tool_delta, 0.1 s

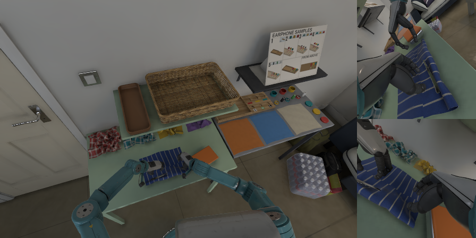R 79 1038 403, -22 98 0, -33 -7 94, 36, tips 15 22 124, 21 72 125, 4 72 125. L -69 1063 361, 3 100 2, -86 4 -52, 37, tips 15 -21 124, 21 -73 125, 4 -73 125. Base. Camera 1095, 5 81 58, 100 -6 0

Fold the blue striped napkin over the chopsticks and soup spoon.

R500500500500500500499t500500500i500500500m500500500 L500500510500500500501t500499500i500500500m500500500
